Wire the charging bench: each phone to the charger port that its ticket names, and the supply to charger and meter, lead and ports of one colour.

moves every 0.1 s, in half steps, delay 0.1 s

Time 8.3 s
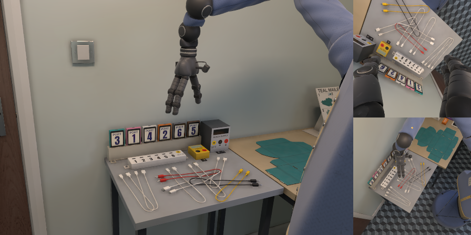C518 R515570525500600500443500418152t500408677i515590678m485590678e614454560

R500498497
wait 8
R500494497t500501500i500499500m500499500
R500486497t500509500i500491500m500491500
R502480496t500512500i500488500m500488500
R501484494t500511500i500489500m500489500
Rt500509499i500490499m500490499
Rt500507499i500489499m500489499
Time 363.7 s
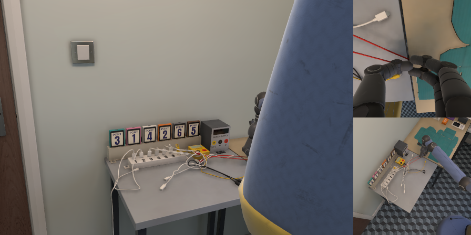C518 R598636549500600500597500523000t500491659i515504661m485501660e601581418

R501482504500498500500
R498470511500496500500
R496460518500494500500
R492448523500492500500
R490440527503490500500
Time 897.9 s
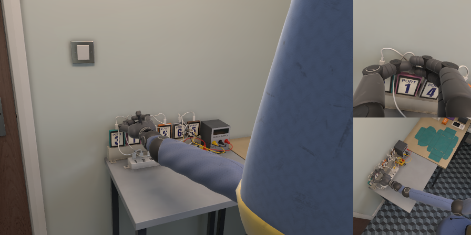C518 R461601562461503592591484539000t500489658i515503656m485516662e557582392

R499504498
hold
R500500497
hold
R499500496
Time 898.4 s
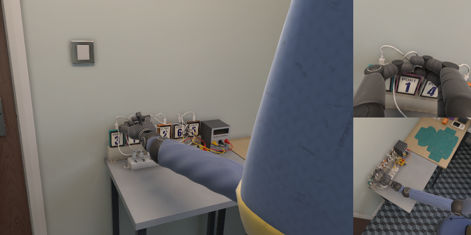C518 R461603562461503592591484539000t500495653i515504656m485514664e557582393

Rt500504500i500497500
hold
hold
R499494496
R499492496
R501488492
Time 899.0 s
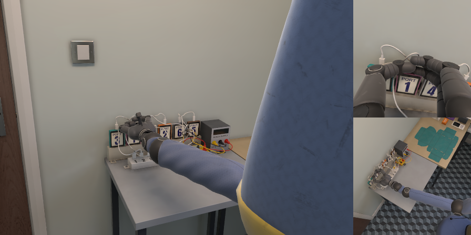C518 R461603562461503592590484539000t500496653i515505656m485513664e557583393

R504484488
R509484481
R513482474
R519484462498500501500
R524484451496500501500
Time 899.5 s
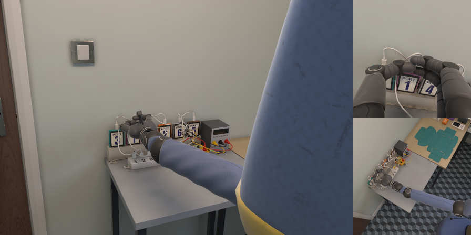C518 R463599557460504592590485540000t500496653i515505656m485512664e559585386

R538488436492500496500
R548488426488498494500
R563490416484498492500
R572492412479496491500e559522424
R577500415474494487500
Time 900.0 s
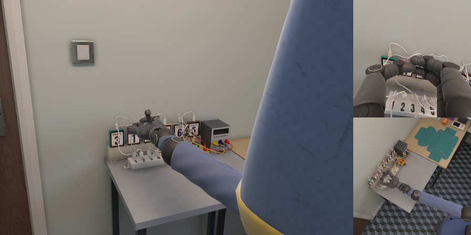C518 R475598540460516590589485543000t500496653i515505656m485512664e571591366

R581508425468492483500
R582518436464492481500
R587528446461492479500
R587534453455490478500
R590536458452492478500
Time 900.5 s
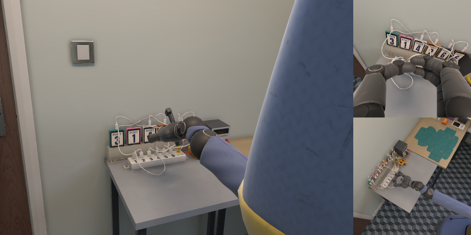C518 R497603522459549577583486553000t500496653i515505656m485512664e583594357

R590538461452494478500e515502524
R587538463452494478500
R581538469452496478500
R575536474453498479500
R569536480455500478500
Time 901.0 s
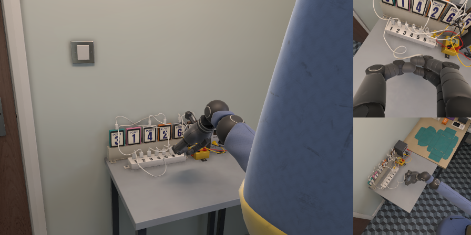C518 R519615512468582548579494561000t500497653i515505656m485512664e581593361

R567538484457500477500
R566538490458502476500
R566538492458502476500
R560536491461502476500
R552536487467502477500
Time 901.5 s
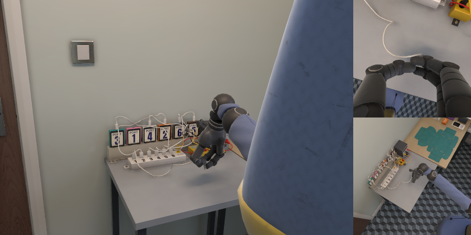C518 R537626508486598515579502561000t500497653i515505656m485512664e584592377

R541536485476504480500
R531534485484504484500
R518530484493502490500
R510526486
R504520488
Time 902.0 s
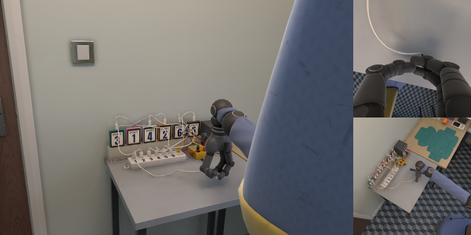C518 R546636504500600500581500559000t500497653i515505656m485512664e592592382

R503512490
hold
hold
R499496498
hold
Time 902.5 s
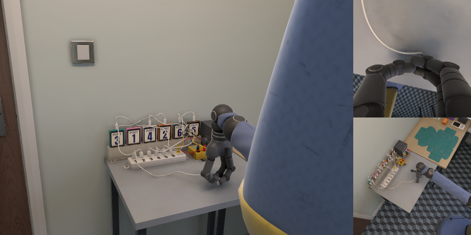C518 R547638503500600500581500559000t500497653i515505656m485512664e592593381

hold
R502498499502494499500
R503498500505488497500
R506500501507478493500
R510502503510470490500
R514504502513462491500
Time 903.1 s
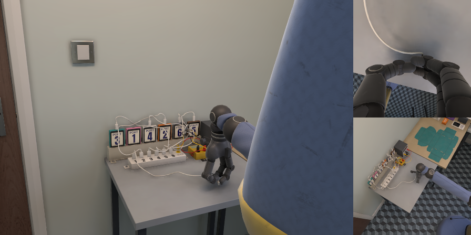C518 R548639504504600505571494570000t500497653i515505656m485512664e598593382

R514506502515456490500
R512506504515458490500
R511506502513464491500
R508506501508474494500
R506508501505484497500
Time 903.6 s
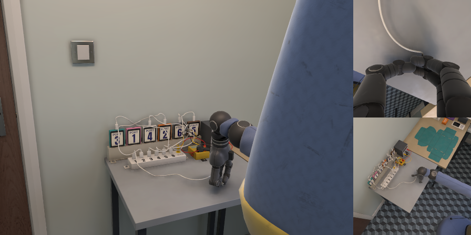C518 R551641505510598518543479588000t500497653i515505656m485512664e613592383

R500506500503492500500
R500502497t500502501i500496500m500488491
R500500497497500502500t500497503i500501501m500493493
R499500496492500503500t500489505i500509503m500501495
R498500494489500505500t500483506i500514504m500507496
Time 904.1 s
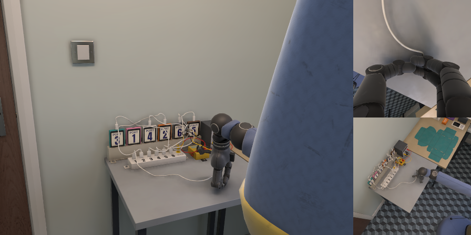C518 R551642505508598516540482590000t500494653i515507657m485514663e611593382

R496498491486502508500t500482507i500514504m500508496
R496500488485502506500t500484506
R496498491485500506500t500492503i500504501m500503500
R497496492485500506500t500499500
R497494492486500505500t500502499i500501500e435494505
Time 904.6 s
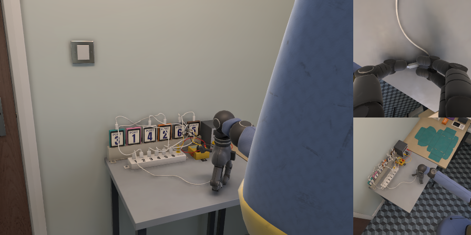C518 R550642503502600504541496591021t500476659i515519660m485520660e593593379

R498494494492500503500e460496506
hold
hold
hold
hold
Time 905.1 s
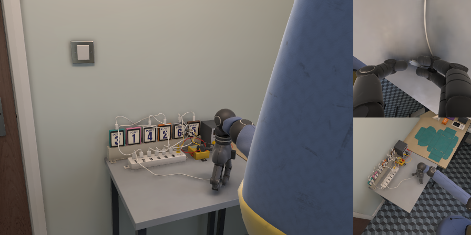C518 R550642503500600500541500591019t500479658i515520660m485520660e588593379

R499494496
R499488496
R499482498500504500500
R499476498500508500500
R499474498500522500500
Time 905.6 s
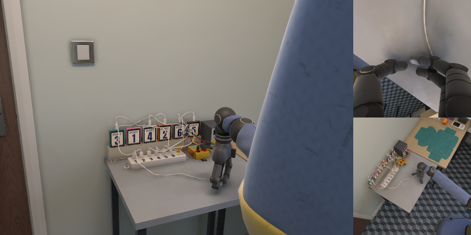C518 R550639503500600500544500590019t500479658i515520660m485520660e588593379

R498476497500538500500
R498480497499558498500
R498486497499572498500
R498488497500582500500
R498488497502586499500
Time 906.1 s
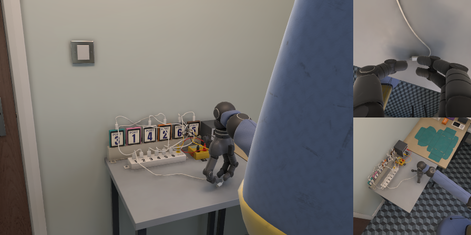C518 R549635502500600500588500548019t500479658i515520660m485520660e592593381

R495488496502586499500
R496490498500586500500
R497490495500586500500e517498517
R497490495499586498500e518496519
R497490495499578498500
